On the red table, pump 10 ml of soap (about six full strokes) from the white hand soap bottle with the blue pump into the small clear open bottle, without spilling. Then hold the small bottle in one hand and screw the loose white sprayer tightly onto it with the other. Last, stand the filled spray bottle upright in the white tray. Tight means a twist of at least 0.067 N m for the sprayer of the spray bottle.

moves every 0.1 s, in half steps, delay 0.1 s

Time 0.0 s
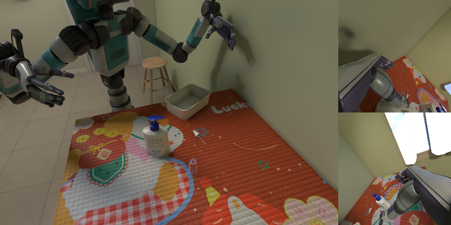C540 R421567365588544517519500402093t515490622i521603619m504605623r487605619l472601598e327603420 L555569449458538417409478536093t515510622i521397619m504395623r487394619l472398598e515613530

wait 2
Re499496504 Le495498503
R500502500e499492510 L500502500e489494504
Re498490514 Le485490506
Re497486519 Le482488509
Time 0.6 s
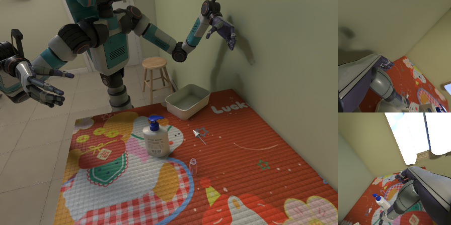C540 R421567365588544517519500402093t515490622i521603619m504605623r487605619l472601598e326602422 L555570449458538417409478536093t515510622i521397619m504395623r487394619l472398598e514612531

Re497482519 Le479484509
Re498480522 Le477482509
Re499480523 Le475480511
Re499478523 Le475478511
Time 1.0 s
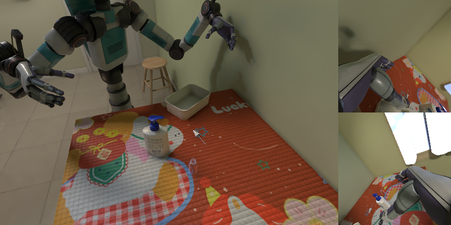C540 R421567365588543517519500402093t515490622i521603619m504605623r487605619l472601598e326597426 L555570449458538417409478536093t515510622i521397619m504395623r487394619l472398598e509608533

Re499478523 Le477478509
Re499478523 Le477478509
Re500480521 Le478478508
R499498502e502482517 L499498502e482480506
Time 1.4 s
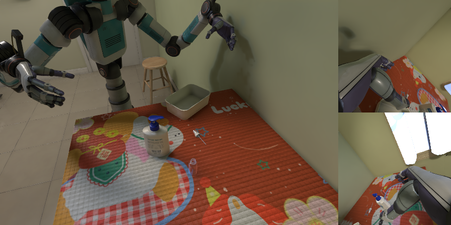C540 R421567365588543517519500402093t515490622i521603619m504605623r487605619l472601598e326593431 L555570449458538417409478536093t515510622i521397619m504395623r487394619l472398598e504603535

Re500484513 Le488484505
Re501488508 L500498500e492488504
Le494492501
hold
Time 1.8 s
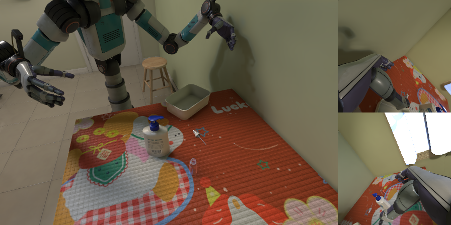C540 R421568365588544517519500402093t515490622i521603619m504605623r487605619l472601598e326590433 L555570449458538417409478536093t515510622i521397619m504395623r487394619l472398598e502600535

hold
hold
R500496500
Li501500500r500508502l500502501
Li502500500m501500500r500536501l501519507
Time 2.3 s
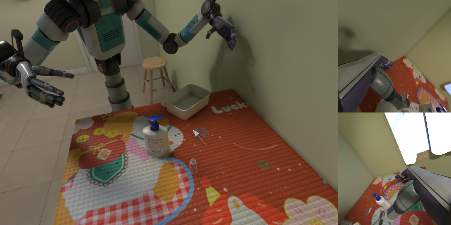C540 R421567365588544517519500402093t515490622i521603619m504605623r487605619l472601598e326590433 L555570449458538417409478536093t515510622i521397619m504395623r487395619l472399598e502600535

Lm502500500r501558485l504543503
Li502500500r503562465l509561482
Lr504540461l509550468
Lr503517471l507527470
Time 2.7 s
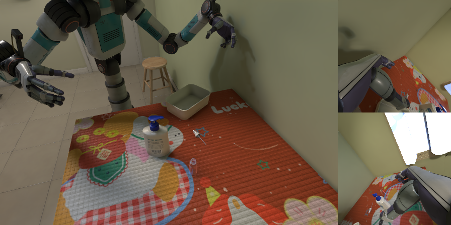C540 R421567365588544517519500402093t515490622i521603619m504605623r487605619l472601598e326590433 L555570449458538417409478536093t515510622i524397619m506395623r490459600l477452596e502600535

Ll503508483
Ll502501495
Rm500499500 Lr500501497l501501498
Ri498500500m500485501r500493502l500498501 Ll501500498
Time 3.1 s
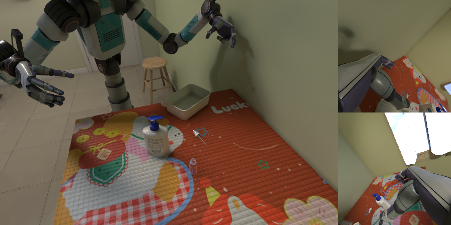C540 R421567365588544517519500402093t515490622i521603619m504605623r487605619l472601598e326590433 L555570449458538417409478536093t515510622i524397619m506395623r491468580l481467572e502600535

Ri496500500m500461494r500464501l501481507
Ri495500500m501442477r501442485l504457503
Rm502448466r503438464l509439482
Rm502469470r504460461l509450468
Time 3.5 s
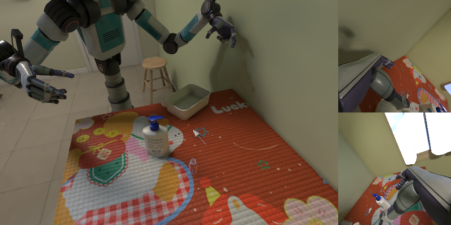C540 R421567365588544517519500402071t515490622i517603619m505549605r488549608l475560603e326590433 L555570449458538417409478536093t515510622i524397619m506395623r491469578l482468570e502600535

Ri499500500m501488483r503483471l507473470
Rm501496493r501495487l503492483
Rm500499497l502499495
Rr500499497l501499498
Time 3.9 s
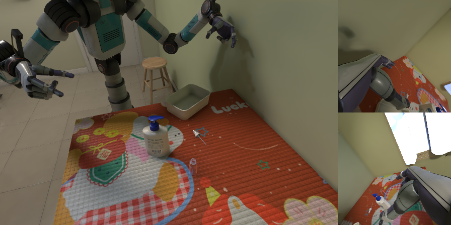C540 R421567365588544517519500402065t515490622i516603619m506536587r491532580l481533573e326590433 L555570449458538417409478536093t515510622i524397619m506395623r491469578l482468570e502600535

R504496501504500495500l501500498
R511492499509498486500
R521486497515496479500e512510489
R528482495522496471500e513510485
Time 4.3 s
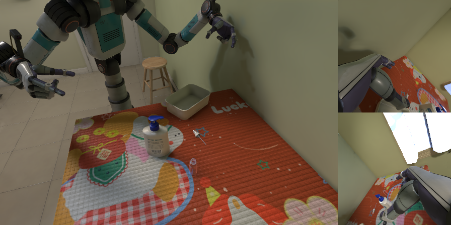C540 R424565365592534521521504402065t515490622i516603619m506537587r491531578l481532571e328591432 L555570449458538417409478536093t515510622i524397619m506395623r491469578l482468570e502600535

R534474494528494463500e518514481
R537468490534494456500e525518476
R540462484540492450500e529520472
R538458477549492445500e534522469
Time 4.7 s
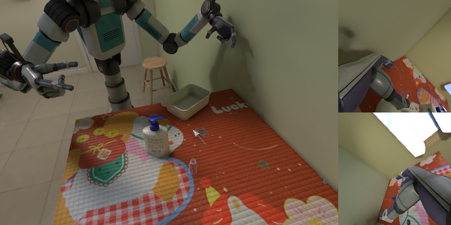C540 R432557363595497530530521407065t515490622i516603619m506537587r491531578l481532570e333595426 L555570449458538417409478536093t515510622i524397619m506395623r491469578l482468570e502600535

R537454468557490441500e539522465
R536454457564490436500e542520462
R535460443572488435500e547518459
R533470429579486436500e552516457
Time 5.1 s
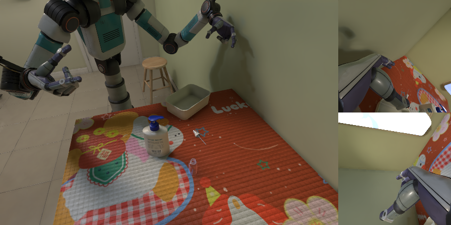C540 R440546353578442522552543427065t515490622i516603619m506537587r491531578l481532570e342600418 L555570449458538417409478536093t515510622i524397619m506395623r491469578l482468570e502600535

R534482416585486436500e554512454
R538500404592486436500e555510452
R546520395601486438500e558504449
R560538397604484441500e562500448
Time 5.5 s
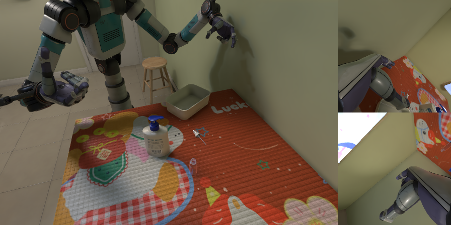C540 R447544330541412475582547468065t515490622i516603619m506537587r491531578l481532570e355602408 L555570449458538417409478536093t515510622i524397619m506395623r491469578l482468570e502600535

R578546416600482446500
R595550439595482452500
R608550458591482456500
R617552473589482462500
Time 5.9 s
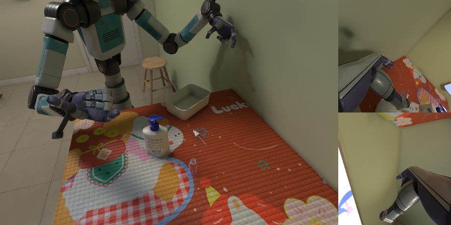C540 R466556314518440422598521507065t515490622i516603619m506537587r491531578l481532570e373602398 L555570449458538417409478536093t515510622i524397619m506395623r491469578l482468570e502600535

R621556486588482467500e573474454
R621556499586484472500
R616554511583486478500e568462456
R610550524581490484500e566456456
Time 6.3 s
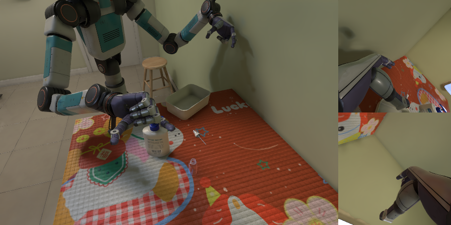C540 R493570312520494402597489521065t515490622i516603619m506537587r491531578l481532570e390597389 L555570449458538417409478536093t515510622i524397619m506395623r491469578l482468570e502600535

R599546531579494490500e563450459
R587542536573498493500e559446463
R572538539568502497500e554444467
R556532539564508501500e548444470
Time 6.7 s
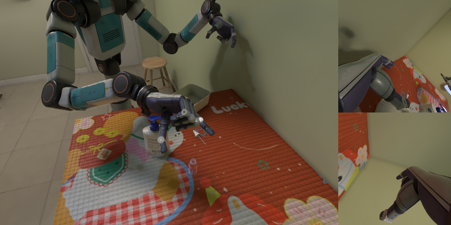C540 R512582319522545413596474511065t515490622i516603619m506537587r491531578l481532570e403586381 L555570449458538417409478536093t515510622i524397619m506395623r491469578l482468570e502600535

R543526536559512505500e546444473
R530520533552514507500e541444477
R518514528546516507500e535444480
R508508525542518509500e530448483
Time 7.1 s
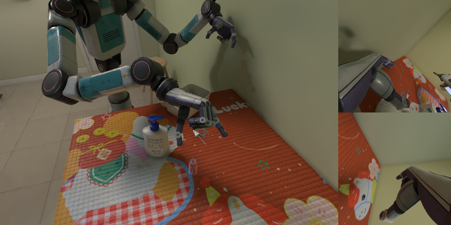C540 R519589327510576436597478490065t515490622i516603619m506537587r491531578l481532570e412574376 L555570449458538417409478536093t515510622i524397619m506395623r491469578l482468570e502600535

R499504520536520510500e527450486
R494502516531520510500e523454488
R491498511526520509500e519458490
R488498508522520508500e515464492
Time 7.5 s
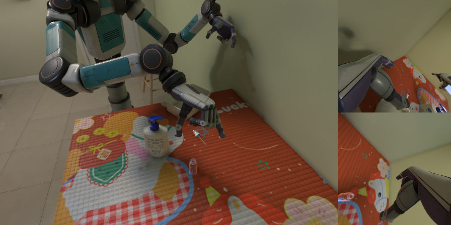C540 R517590331496590456595490471065t515490622i516603619m506537587r491531578l481532570e417564374 L555570449458538417409478536093t515510622i524397619m506395623r491469578l482468570e502600535

R489494507518518507500e512468495
R488492505513514506500e511476496
R489492504510512506500e507480498
R492496504507508504500e505484497
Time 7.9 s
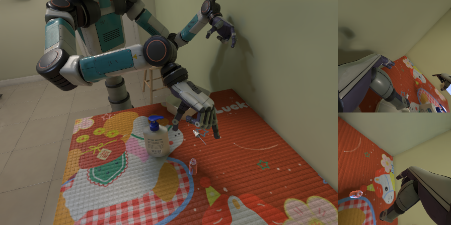C540 R514589333487594467591498459065t515490622i516603619m506537587r491531578l481532570e419559373 L555570449458538417409478536093t515510622i524397619m506395623r491469578l482468570e502600535

R496496502504504501500
R497498500502502501500
hold
hold
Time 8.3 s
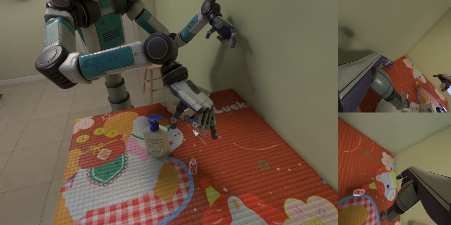C540 R514589333485594469590500457065t515490622i516603619m506537587r491531578l481532570e419558373 L555570449458538417409478536093t515510622i524397619m506395623r491469578l482468570e502600535

R502534504t500503500i500497501 L490512481498506499500t500497500i500502501m500503500
R504570508t500507500i500494502 L478526458497510497500t500493500i500505502m500507500
R504586511t500510500i500491502 L469540437497514495500t500490500i500508503m500510500
R504582511t500511500i499490502 L464546428495518493500t500489500i500510503m500511500
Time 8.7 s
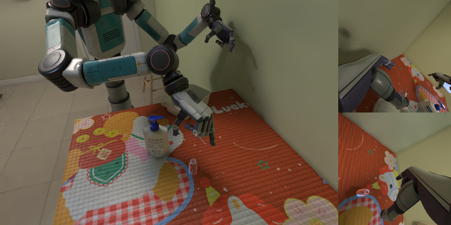C540 R514601334485594469590500457056t515496622i516598620m506537587r491531578l481532570e419563374 L551575441453537420412481543087t515504622i524401621m506401623r491469578l482468570e499602532

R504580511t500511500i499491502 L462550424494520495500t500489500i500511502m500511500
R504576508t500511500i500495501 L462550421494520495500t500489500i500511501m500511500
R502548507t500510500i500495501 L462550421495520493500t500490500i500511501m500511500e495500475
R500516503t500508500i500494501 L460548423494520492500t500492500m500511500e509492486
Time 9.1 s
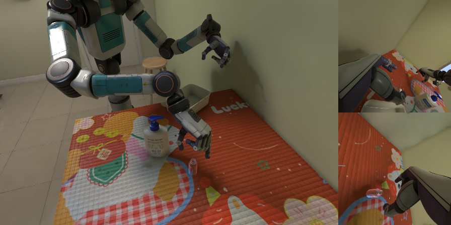C540 R515616336485594469590500457039t515509622i515589622m506537587r491531578l481532570e419569376 L542586423443536427419487557061t515491622i524415623m506415623r491469578l482468570e496604524

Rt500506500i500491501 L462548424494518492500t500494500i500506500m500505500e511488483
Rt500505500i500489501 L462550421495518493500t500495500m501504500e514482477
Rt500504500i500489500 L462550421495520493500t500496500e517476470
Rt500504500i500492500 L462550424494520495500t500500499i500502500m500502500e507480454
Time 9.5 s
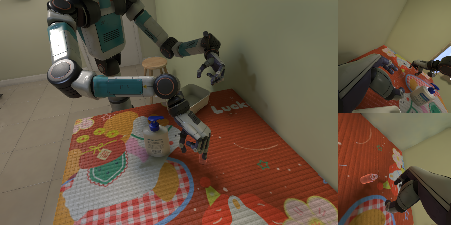C540 R515616336485594469590500457026t515516622i515577623m506537587r491531578l481532570e419569376 L533597407434537434428493569047t515484622i524421623m507422623r491469578l482468570e499600519

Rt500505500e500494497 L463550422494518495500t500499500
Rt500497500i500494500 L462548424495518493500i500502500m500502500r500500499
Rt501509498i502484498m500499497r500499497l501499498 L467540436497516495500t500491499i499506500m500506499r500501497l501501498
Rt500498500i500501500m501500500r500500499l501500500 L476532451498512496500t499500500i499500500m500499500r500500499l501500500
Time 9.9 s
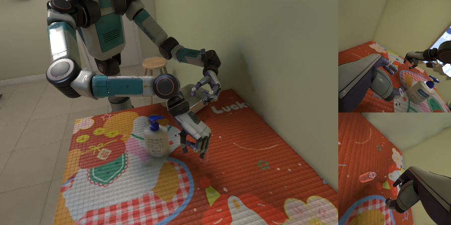C540 R515616336485594469590500457019t515519622i516568623m506536586r491531578l482532570e419569376 L525607391427537443438499578043t515482622i524424623m506424623r491469578l482468570e497596503

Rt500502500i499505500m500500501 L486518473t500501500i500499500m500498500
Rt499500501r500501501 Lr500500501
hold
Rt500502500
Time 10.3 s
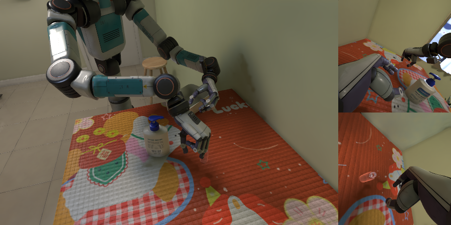C540 R515616336485594469590500457018t515521622i515572623m506536587r491532578l482532570e419569376 L523610387426537444440500580045t515482622i524423623m506423623r491469578l482468570e496594499

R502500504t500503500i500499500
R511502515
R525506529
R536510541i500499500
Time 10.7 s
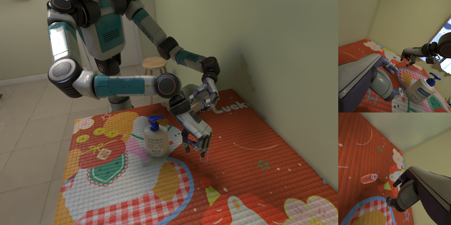C540 R518617339485594469590500457015t515524622i515572623m506536587r491532578l482532570e422569377 L523610387426537444440500580045t515483622i524423623m506422623r491469578l482468570e496594499

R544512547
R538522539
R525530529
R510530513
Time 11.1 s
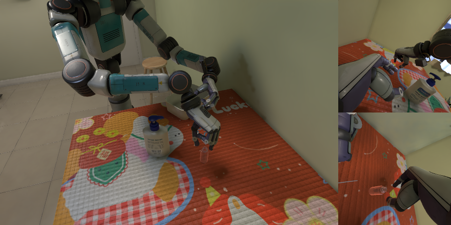C540 R526622347485594469590500457015t515524622i515571623m506536587r491532578l482532570e429572382 L523610388426537444440499580045t515483622i524423623m506422623r491469578l482468570e496594500

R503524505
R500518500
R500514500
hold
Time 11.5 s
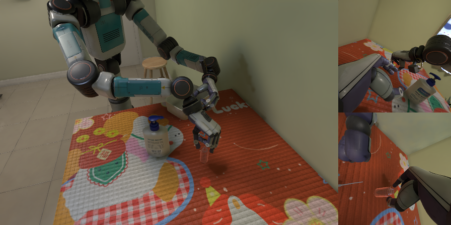C540 R526626348485594469590500457015t515524622i515571623m506536587r491532578l482532570e430574383 L523610388426537444440499580045t515483622i524423623m506422623r491469578l482468570e496594500

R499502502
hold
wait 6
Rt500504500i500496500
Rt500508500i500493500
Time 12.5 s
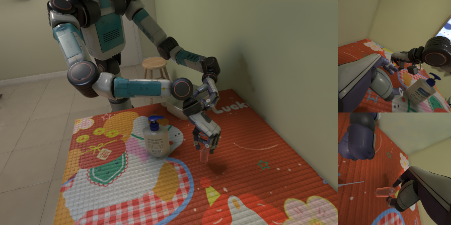C540 R526627348485594469590500457014t515525622i515570623m506536587r491532578l482532570e430574383 L523610388426537444440499580045t515483622i524423623m506422623r491469578l482468570e496594500

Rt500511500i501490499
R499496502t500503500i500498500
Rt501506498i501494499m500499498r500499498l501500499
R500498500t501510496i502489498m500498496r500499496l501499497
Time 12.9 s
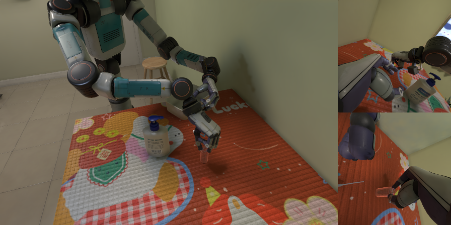C540 R526626348485594469590500457002t515532622i516563622m506536587r491532578l482532570e430574383 L523610388426537444440499580045t515483622i524423623m506422623r491469578l482468570e496594500

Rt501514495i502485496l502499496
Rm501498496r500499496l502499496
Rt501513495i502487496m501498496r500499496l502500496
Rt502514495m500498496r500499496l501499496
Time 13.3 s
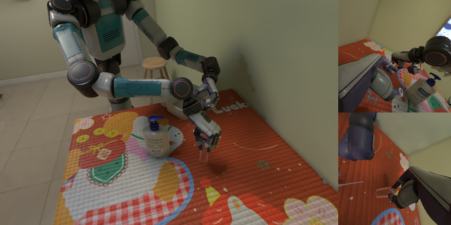C540 R526627348485594469590500457000t515534622i516560622m507534582r492530574l483531565e430574383 L523610388426537444440499580045t515483622i524423623m506422623r491469578l482468570e496594500

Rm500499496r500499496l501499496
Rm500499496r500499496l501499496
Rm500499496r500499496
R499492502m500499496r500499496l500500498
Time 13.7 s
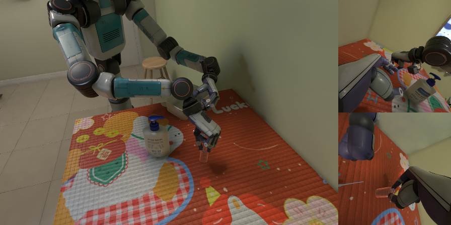C540 R526627348485594469590500457000t515534621i516561622m507532577r492529569l484530560e430574383 L523610388426537444440499580045t515483622i524423623m506422623r491469578l482468570e496594500

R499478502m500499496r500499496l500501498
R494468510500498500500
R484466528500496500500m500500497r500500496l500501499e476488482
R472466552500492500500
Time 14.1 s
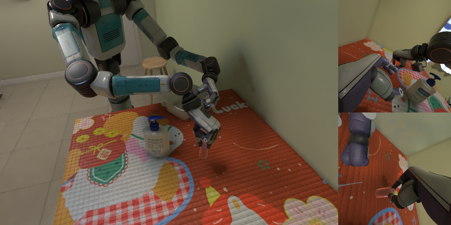C540 R525621351486594469591500458000t515534621i517560622m507532573r492528566l483531557e427573381 L523610388426537444440499580045t515483622i524423623m506422623r491469578l482468570e496594500

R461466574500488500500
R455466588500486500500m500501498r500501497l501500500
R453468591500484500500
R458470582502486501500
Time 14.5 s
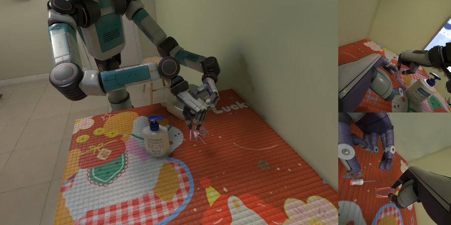C540 R516614368490594467595499468000t515534621i517560622m507532571r492529564l483531557e416573377 L523610388426537444440499580045t515483622i524423623m506422623r491469578l482468570e496594499

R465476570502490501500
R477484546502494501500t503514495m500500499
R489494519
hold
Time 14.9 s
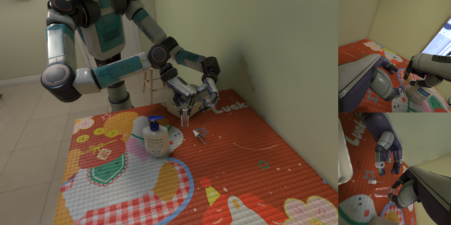C540 R511610379491594467596499473000t515534622i517560622m507533570r492529564l483531556e413573376 L523610388426537444440500580045t515483622i524423623m506422623r491469578l482468570e496594499

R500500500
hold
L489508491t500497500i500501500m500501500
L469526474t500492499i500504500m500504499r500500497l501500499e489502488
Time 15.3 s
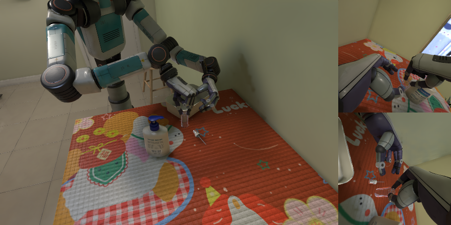C540 R511610379491594467596500473000t516534622i517561622m507533570r492529564l483531556e413573376 L523610387426537444440500580045t515482622i524423623m506423623r491469578l482468570e495594499

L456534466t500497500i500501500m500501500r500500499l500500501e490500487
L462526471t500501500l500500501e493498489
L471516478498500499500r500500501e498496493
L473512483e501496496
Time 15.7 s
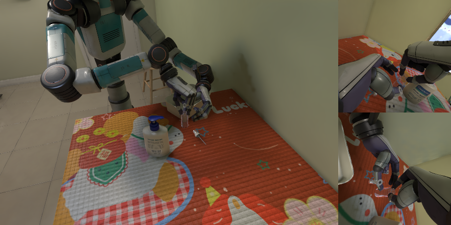C540 R511610379491594467596500473000t516534622i517561622m507533570r492529564l483531556e413573376 L515616380426537444440500580041t515480622i524424623m506424623r491469578l481468570e494594497

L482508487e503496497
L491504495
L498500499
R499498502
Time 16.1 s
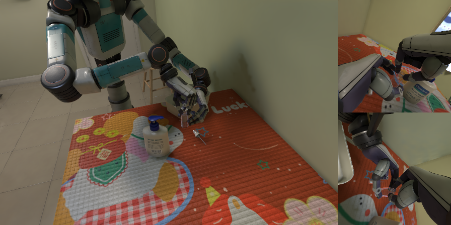C540 R511611379491594467596500473000t516534622i517561622m507533570r492529564l483531556e413573376 L512618379426537444440500580042t515481622i524424623m506424623r491469578l482468571e494594496

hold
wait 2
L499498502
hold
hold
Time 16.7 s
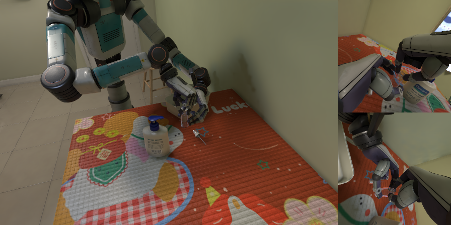C540 R511610379491594467596500473000t516534622i517561622m507533570r492529564l483531556e413573376 L512618379426537444440500580042t515481622i524424623m506424623r491469578l482468571e494594496

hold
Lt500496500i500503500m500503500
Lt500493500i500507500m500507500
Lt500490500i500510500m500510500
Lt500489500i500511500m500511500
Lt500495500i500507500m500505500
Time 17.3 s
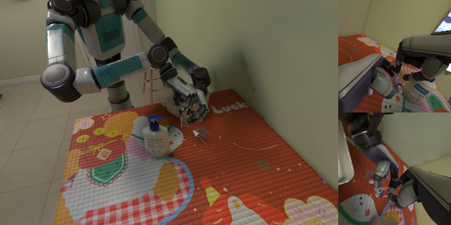C540 R511610379491594467596500473000t516534622i516561622m507533570r492529564l483531556e413573376 L512618379426537444440500580025t515473622i524433623m506433623r491469578l482468571e494594496

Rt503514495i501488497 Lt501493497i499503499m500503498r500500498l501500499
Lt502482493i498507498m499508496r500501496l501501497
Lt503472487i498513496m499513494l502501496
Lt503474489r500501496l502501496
